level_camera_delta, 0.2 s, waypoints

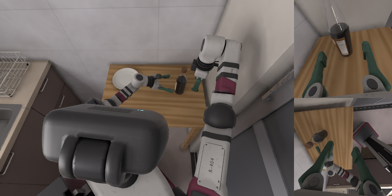R 200 584 417, 0 100 0, -38 0 -92, 53. L 107 810 578, 92 37 13, 14 0 -99, 100. Camera 919, -4 86 51, 100 5 0

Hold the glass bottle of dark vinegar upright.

R500500500500500500501 L500499500500500500486
